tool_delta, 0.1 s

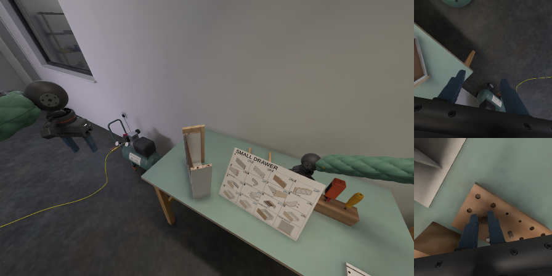R 526 759 499, 0 100 0, -26 0 97, 17. L -468 378 411, 0 100 0, -100 0 0, 62. Base. Camera 802, 0 62 78, 100 0 0

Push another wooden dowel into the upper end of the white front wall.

R500500500500500500483 L500500500500500500500 B500500500
